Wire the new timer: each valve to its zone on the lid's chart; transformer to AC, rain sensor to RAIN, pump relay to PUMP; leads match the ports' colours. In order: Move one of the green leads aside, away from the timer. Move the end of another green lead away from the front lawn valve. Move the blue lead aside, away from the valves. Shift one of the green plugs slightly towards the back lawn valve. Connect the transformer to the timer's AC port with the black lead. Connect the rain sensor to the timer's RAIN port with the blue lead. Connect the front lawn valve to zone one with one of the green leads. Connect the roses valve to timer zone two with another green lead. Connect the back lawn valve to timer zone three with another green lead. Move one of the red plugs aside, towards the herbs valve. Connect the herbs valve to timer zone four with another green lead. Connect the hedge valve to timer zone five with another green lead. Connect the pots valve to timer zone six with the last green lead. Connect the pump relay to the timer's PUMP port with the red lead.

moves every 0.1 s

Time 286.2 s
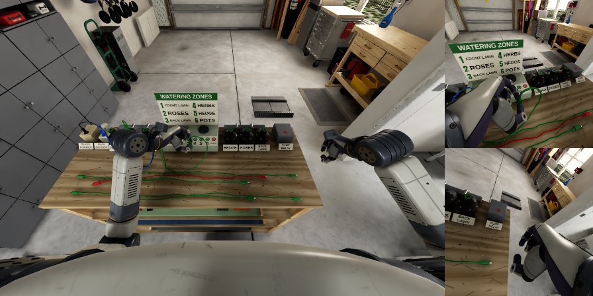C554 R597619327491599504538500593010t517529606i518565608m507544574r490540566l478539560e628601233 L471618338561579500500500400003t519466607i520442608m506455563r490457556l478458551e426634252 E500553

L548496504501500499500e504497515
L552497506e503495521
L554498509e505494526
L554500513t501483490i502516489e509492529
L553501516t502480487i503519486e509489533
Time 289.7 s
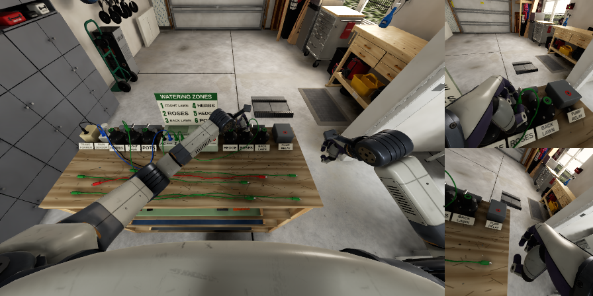C553 R597619327491599504538500593010t517529606i518565608m507544574r490540566l478539560e628601233 L534633378563578502500502400003t519466607i518442608m506455563r490457556l478458551e444611296 E500553

Lt501477485i505521484
Lt502475482i506523481
Lt502472479i506526478
L499504500t502471478i506526477
L499506500
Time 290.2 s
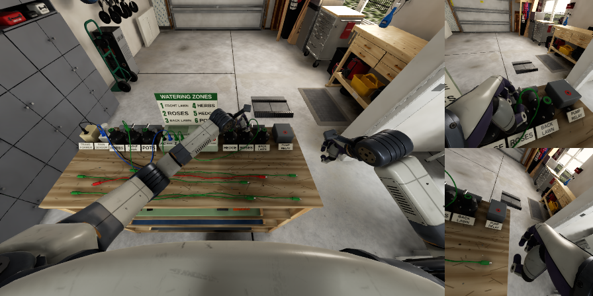C553 R597620327491599504538500593010t517529606i518565608m507544574r490540566l478539560e628601233 L534633378563577502500502400002t519466607i519442608m506455563r490457556l478458551e444611296 E500553

L499508500500500500500
L499509500
L499510501
Lt502472480i506526479
L500508501t500486492i502515492
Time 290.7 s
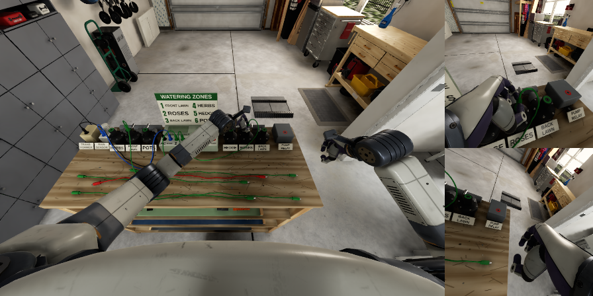C553 R597619327491599504538500593010t517529606i518565608m507544574r490540566l478539560e628601233 L534633379564577502500503400002t519466607i519442608m506455563r490457556l478458551e444612296 E500553

L500506501t500501500i500501500
L500504501t500502500i499498500
Lt500505500i498495500
L500500500500500505500
L501496500500500513500
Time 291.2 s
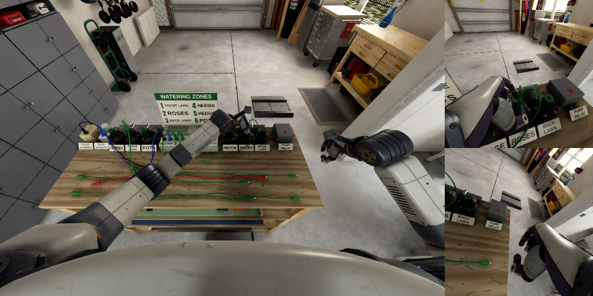C554 R597619327491599504538500593010t517529606i518565608m507544574r490540566l478539560e628601232 L534634378560580502500502400009t519470606i518437608m506455563r490457556l478458551e445611296 E500553

L502493500500500518500t499500500m500501504r500501504l501502502
L502493500499500520500t499499500m500502507l500501503
L503492500499500521500t499499500m500502508r500502507l501502505e516476518
L503491500499500521500t499499500m500500506e514469521
L502491500499500520500m500499504r499500503e513463523
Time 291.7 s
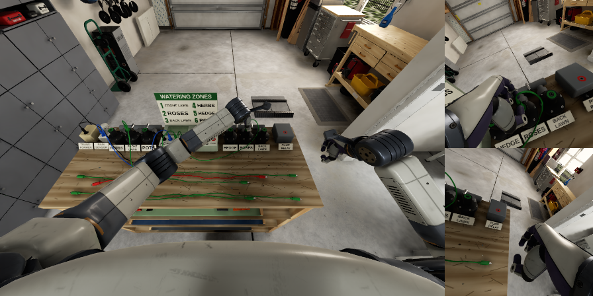C554 R597619327491599504538500593010t517529606i518565608m507544574r490540566l478539560e628601233 L534631378531595501500501400008t518470606i518437608m506457571r490459562l479460556e452600304 E500553

L502491500499500520500r500500502l500500502e515460522
L502493500500500515500m500500502r500500502e513468516
L501496500500500508500l500500502
Lr500500502
hold
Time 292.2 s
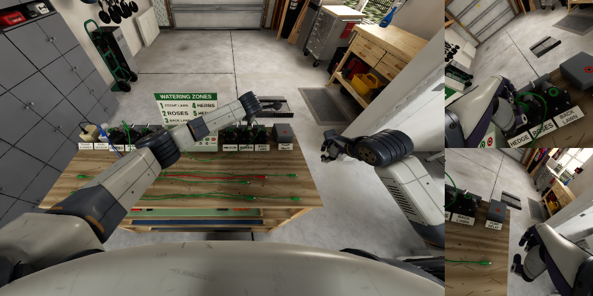C554 R597619327491599504538500593010t517529606i518565608m507544574r490540566l478539560e628601233 L533629378510599500500500400007t518469606i518437608m506457574r490459566l478460559e456588311 E500553

Ll500500501
hold
L501501500t500499500i500502499e500498501
Lt500495500i500506500e500496502
hold
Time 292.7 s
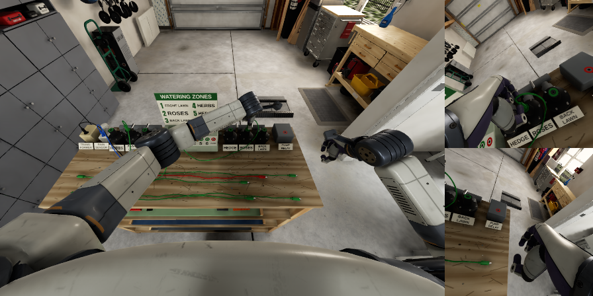C554 R597619327490599504538500593010t517529606i518565608m507544574r490540566l478539560e628601233 L534629378511599500500500400005t518468606i518439608m506457574r490459566l478460559e456587311 E500553

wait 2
Lt500499500
Lt500503500i500501499
Lt500498498i501506497m500500499r500500499l501500499
Lt500500499i500501499m500499500r500501500l501501500
L499501500t501494497i501505497m500500499r500500499l501500499
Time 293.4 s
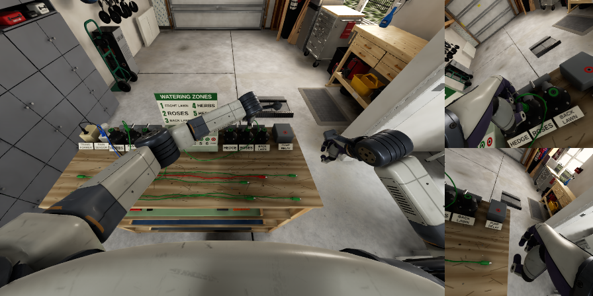C554 R597620327490599504538500593010t517529606i518565608m507544574r490540566l478539560e628601233 L534629378511599500500500400000t518464605i519445607m506456574r490460566l479461559e456587311 E500553

L498501500t501489495i502509495m500500497r500500497l500500497e497496503
L497503500t501489494i502511494l501500497e496496503
L498506500t501493497i501507497m500500497r500500497l501500497e497495503
L500511500499500500500t500494497m500500497r500500497l501499498e499497501
L500516500t500495498i499505498m500500497l500500498e500499501
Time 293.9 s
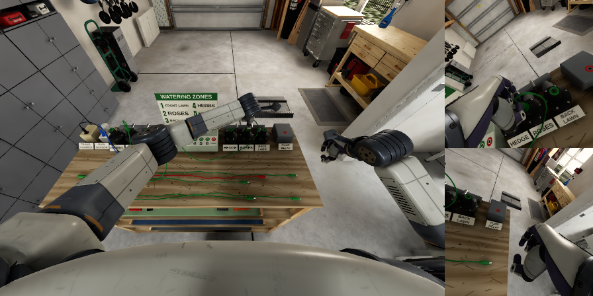C553 R597619327491599504538499593010t517529606i518565608m507544574r490540566l478539560e628601233 L533630379511599500500500400000t518463605i520445607m506457569r490460561l479460555e455585313 E500553

L500518500t500496498m500500497r500500497l500500498e500501500
L500516500t500496499i500505498m500500497l500500498
L499516500t501495499m500500497r500499497l500499498e500501499
L500516500t501493498i501507497m500500497
Lt501490497i502510496m500499498l500499499
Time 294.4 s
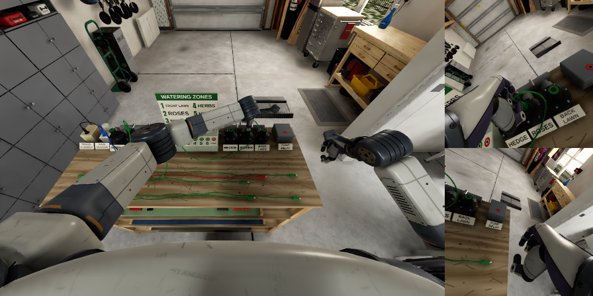C553 R597619328491599505538499593010t517529606i518565608m507544574r490540566l478539560e628601234 L533632379511599501500501400000t518464604i519445606m506456565r490459558l479460552e455584314 E500553

Lt501488496i502511495m500499498r499499498l500499499
Lt501486495i502513494
L501512501m500499499l500499499
L501507501i501514494r500499499e499497501
L500502501e498491504
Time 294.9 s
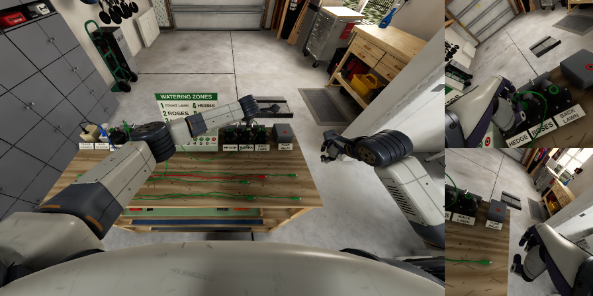C553 R597619327491599504538500593010t517529606i518565608m507544574r490540566l478539560e628601233 L533632379511599500500500400000t518464605i520445607m506455563r490458556l478458551e454583314 E500553

L500497500i502513493e498490504
L500495500t501489495i501510494m500500501r500500501l500500501e499492503
L500495500t501497498i500502497m500501505r500502503e499491503
L497494500t500505500i498493499m500500508r500502506l501503505e496492503
L491493500t500508502i495489500m500503509l501504506e489495502
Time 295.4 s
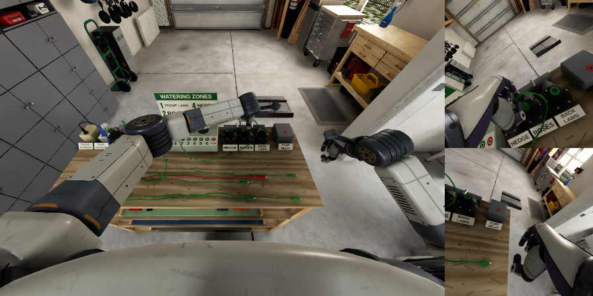C554 R597619327490599504538500593010t517529606i518565608m507544574r490540566l478539560e628601233 L532630378511599500500500400000t518463605i520445607m506456567r490459559l478459553e453578315 E500553

L484491500t500509502i497490501m500501507l501502506e483496502
L482486500t500505501r500500502l500500504
L483480500t500501499i499499500r500500502
L487477499r500500502
L487479490r500500502
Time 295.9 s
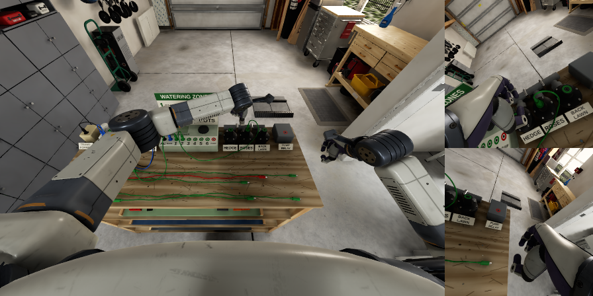C554 R597620327491599504538500593010t517529606i518565608m507544574r490540566l478539560e628601233 L524621378511599500500500400010t517471606i517435608m506457574r490460564l478461559e444575316 E500553

L484485476r500500502
L475491465500499500500e464500497
L467494461500497500500r500500501e459501494
L460495462499496500500e456501491
L457496465499496500500e455502488
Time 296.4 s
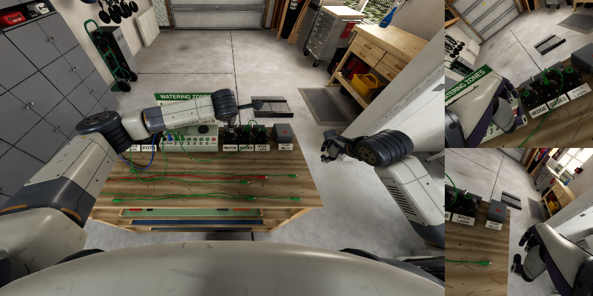C554 R597620327490599504538500593010t517529606i518565608m507544574r490540566l478539560e628601233 L509616360511599501504500400010t517471606i517435608m506457574r490460566l478461559e426575314 E500553

L454498469499496500500e454502485
L452499472499495501500e455500483
L450499476499495501500e454500479
L448500479499495500500e453499475
L447502482499496500500e454496472
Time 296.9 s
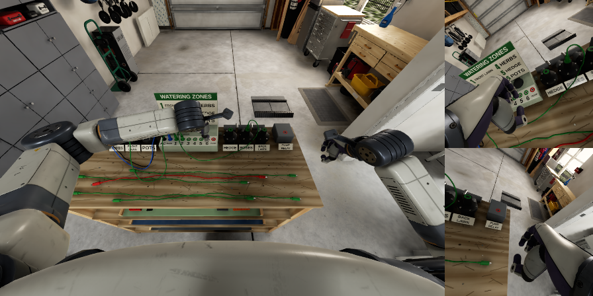C554 R597619327490599504538500593010t517529606i518565608m507544574r490540566l478539560e628601233 L483615347511599501512500401010t517471606i517435608m506457574r490460566l478461559e402575304 E500553

L447502484499496500500
L447502485500496500500
L446502487500495501500
L446502488500495501500
L446502490499495500500e463486457
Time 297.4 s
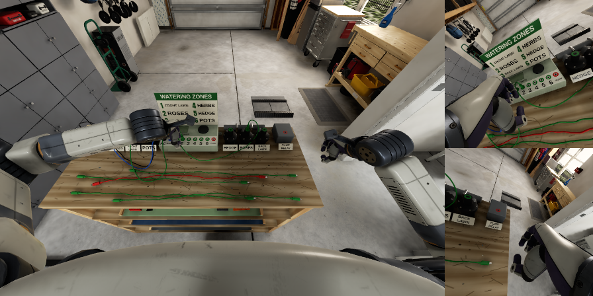C554 R597619327490599504538500593010t517529606i518565608m507544574r490540566l478539560e628601233 L456616341510599502520500402010t517471606i517435608m506457574r490460566l478461559e380572286 E500553

L445503491499496500500e465483454
L445503492500496500500
R494499501 L446504493500495500500
R484497504 L446504494500495500500
R473496506 L445504495500495500500
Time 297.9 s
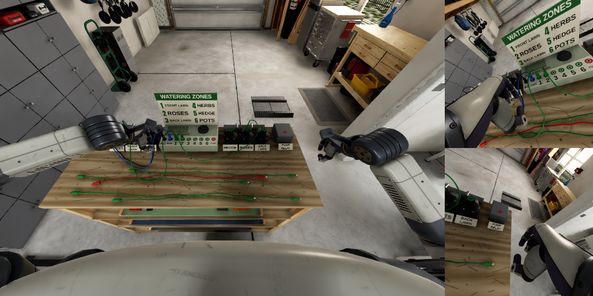C553 R593619328490599504538500593010t517529606i518565608m507544574r490540566l478539560e627602235 L428618337510599503528500404010t517471606i517435608m506457574r490460566l478461559e365564262 E500553

R464496508 L444504496500496500500
R458498510 L444504497500496500500
R455501511 L445504497500496500500
R457503510 L448505497500495501500
R461505508 L453504498500496501500
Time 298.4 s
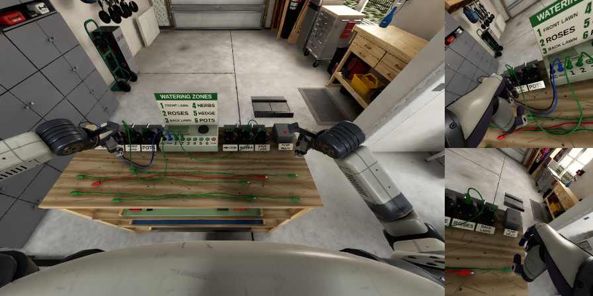C554 R574618333491599504538500593010t517529606i518565608m507544574r490540566l478539560e619609253 L403620335510599503535500406010t517471606i517435608m506457574r490460566l478461559e361556242 E500553

R468506507 L461503499500497500500
R475505506 L468503499
R484504504 L479502499500499500500
hold
R499501500
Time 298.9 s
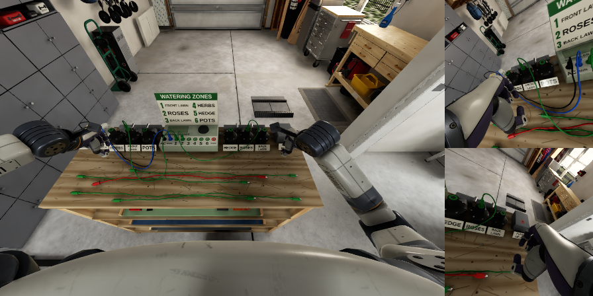C554 R562621335491599504538500593010t517529606i518565608m507544574r490540566l478539560e611613260 L389621335510599504537500407010t517471606i517435608m506457574r490460566l478461559e360553236 E500553

hold
hold
hold
R508503497499498494500
R516507494497496488500
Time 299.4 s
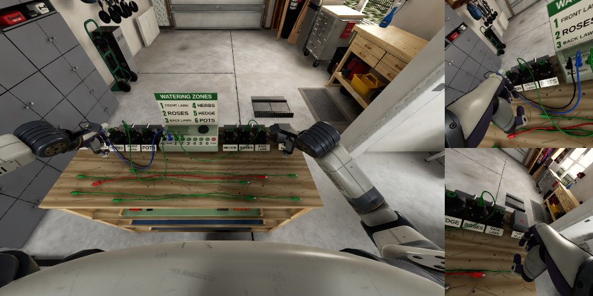C554 R565621334496600503536499593010t517529606i518565608m507544574r490540566l478539560e612613260 L389621335510599504537500407010t517471606i517435608m506457574r490460566l478461559e360553236 E500553

R520510492497495484500 L500500500
R519511492497495484500
R517511493496495483500
R516512493496494483500
R514514494496494483500
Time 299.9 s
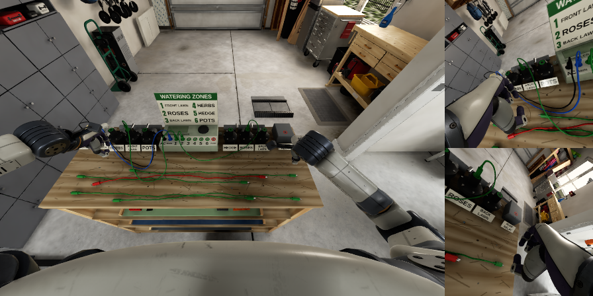C554 R575627330525597498526496597010t517529606i518565608m507544574r490540566l478539560e618608258 L389621335510599504537500407010t517471606i517435608m506457574r490460566l478461559e360553236 E500553

R514516494496494483500
R513517495497495483500
R511519495497495483500
R509520496496495483500
R508520497496494483500
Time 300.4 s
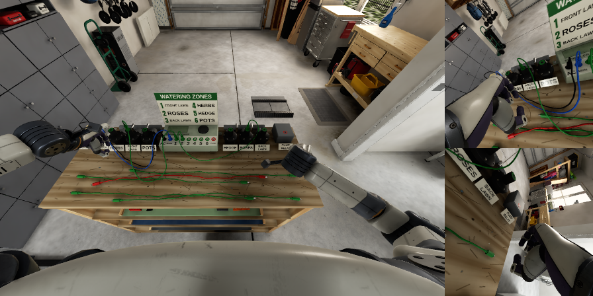C554 R582636328553585495515496599010t517529606i518565608m507544574r490540566l478539560e620606257 L389621335510599504537500407010t517471606i517435608m506457574r490460566l478461559e360553236 E500553

R506521497496494483500
R505522497497494483500
R504523498497495483500
R503523499497495484500
R501522500497496488500e494504504
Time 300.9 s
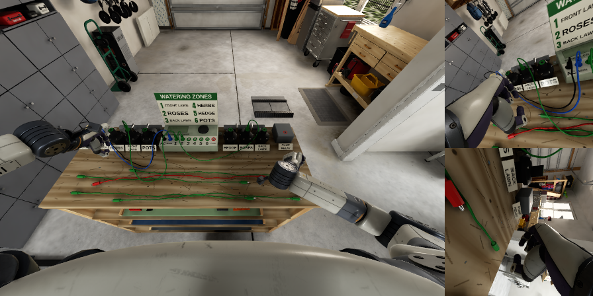C554 R585647327576565497505499600010t517529606i518565608m507544574r490540566l478539560e617609258 L389621335510599504537500407010t517471606i517435608m506457574r490460566l478461559e360553236 E500553

R500520500498497492500
R500513500
hold
hold
hold
R501507500
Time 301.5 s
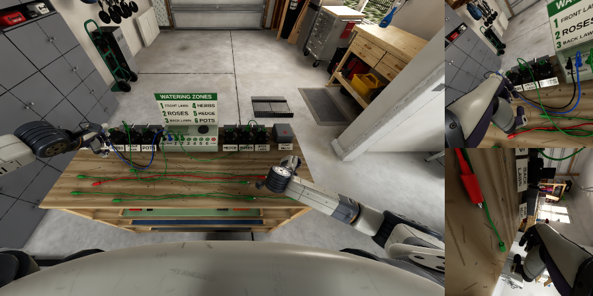C554 R585651327579561498503500600010t517529606i518565608m507544574r490540566l478539560e615610259 L389621335510599504537500407010t517471606i517435608m506457574r490460566l478461559e360553236 E500553

R501515500
R500519500
R500518500
R500515499
R500512499
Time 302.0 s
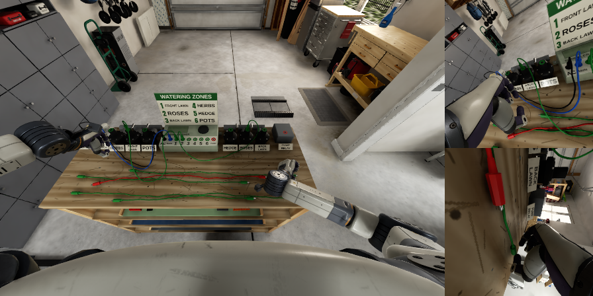C554 R585659327579561498503500600010t517529606i518565608m507544574r490540566l478539560e614612257 L389621335510599504537500407010t517471606i517435608m506457574r490460566l478461559e360553236 E500553

R500509500
R500508501t500505500i500495500
R500507501
R500505500i500495500
R500505499i501495500
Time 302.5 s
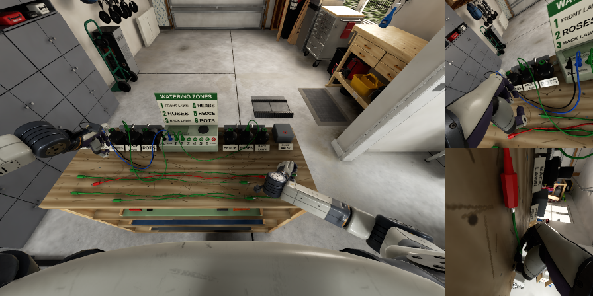C554 R586662327579561498503499600004t517533606i518562608m507544574r490540566l478539560e613613257 L389621335510599504537500407010t517471606i517435608m506457574r490460566l478461559e360553236 E500553

hold
Rt501499500i501495500
Rt501503498i501494497r500500499l500500499
Rt503515491i504484490m500500498r500500497l501500498
Rt504525483i506476482m500500497l501500497
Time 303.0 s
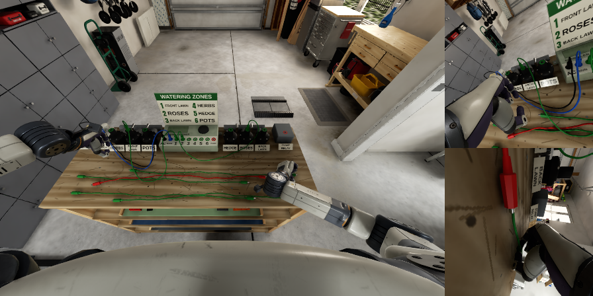C554 R586662327579561498503499600002t517535605i518560607m507544573r490540565l478539559e613613257 L389621335510599504537500407010t517471606i517435608m506457574r490460566l478461559e360553236 E500553

Rt504527481i506474480m500500497r500500497
Rt505528481i507473480m500500497r500500497l501501497
Ri507473479m500500497r500500497
Rt505527480m500500497r500500497l501501498
R500503498i507472478m500500497r500500497l500500498
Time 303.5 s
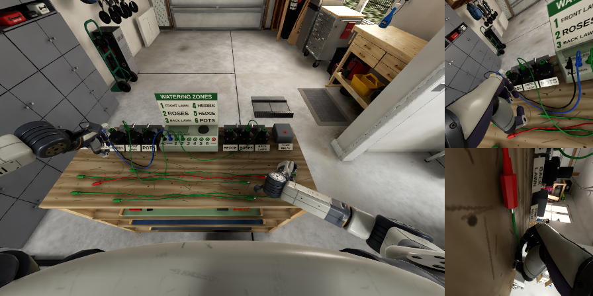C553 R586662327579561498503499600001t517536606i518560608m507544568r490540561l479540555e613613257 L389621335510599504537500407010t517471606i517435608m506457574r490460566l478461559e360553236 E500553

R498495499
R496484500m500500497r500501497l500500498
R494470504500499496500t504525481i507473480m500500497l500501498e501495511
R493463507500498493500t502522484i505476483m500500497r500501498l500501498e499494516
R494462511500498491500t501518488i504480487m500500497r499501497l500501498e498494518
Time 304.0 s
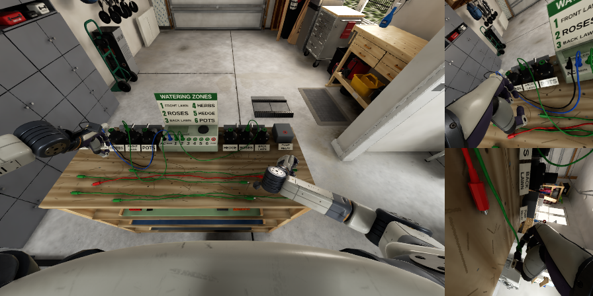C554 R583650329582557499501500600001t519535607i518560608m507544563r491541557l479541552e613612261 L389621335510599504537500407010t517471606i517435608m506457574r490460566l478461559e360553236 E500553

R497463514500498491500t500514490i503484490l500501498
R501464517501497491500t500512492i503486492m500501499r499501499
R506465519500497490500m500502499r500502500l500501500
R511468520500497490500
R516470521500498490500
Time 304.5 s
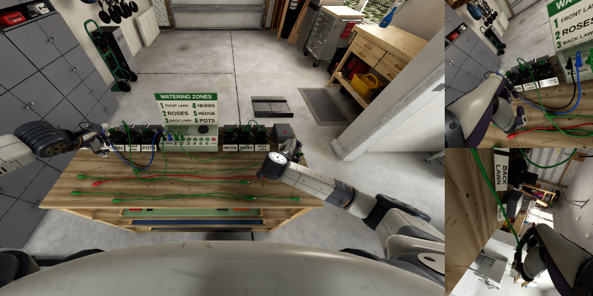C554 R586632338591542504496499600002t518535606i518559608m507546561r490543555l478542550e613607269 L389621335510599504537500407010t517471606i517435608m506457574r490460566l478461559e360553236 E500553

R522474521501498491500m500500501
R527478520501497491500
R531482518500497491500t501515491i503485490
R533485515500497492500t501513493i503486492e519479496
R536488513
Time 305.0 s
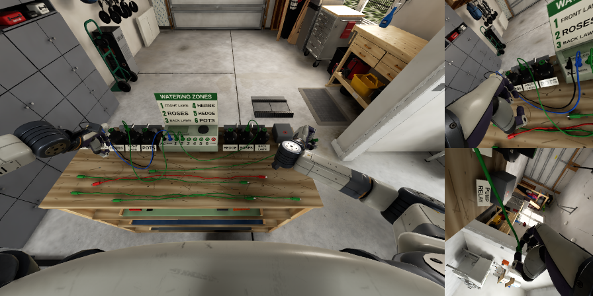C554 R601621348596528508492500600003t518535606i518559608m507545562r490543555l478542551e620598270 L389621335510599504537500407010t517471606i517435608m506457574r490460566l478461559e360553236 E500553

R537490511
R539492509
R539495507
R540496506
R540497504
